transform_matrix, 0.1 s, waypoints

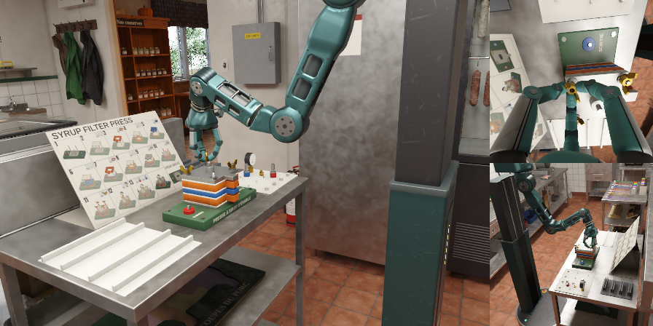R 501 27 141, -1 -3 -100, -83 55 0, 11, tips 0 -14 152, 14 8 152, -10 6 152. Base. Camera -231 902 435, 53 -80 -27, -84 -54 -4
matrix: -0.553 -0.833 -0.013 0.501 -0.833 0.553 -0.026 0.027 0.029 -0.004 -1.000 0.141; gripper: 0.011; thumb: 0.000 -0.014 0.152; index: 0.014 0.008 0.152; middle: -0.010 0.006 0.152
base: 0.000 0.000 0.000

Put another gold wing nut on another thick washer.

matrix: -0.553 -0.833 -0.006 0.501 -0.833 0.553 -0.014 0.027 0.015 -0.003 -1.000 0.133; gripper: 0.000; thumb: 0.000 -0.005 0.148; index: 0.003 0.002 0.146; middle: -0.003 0.001 0.148
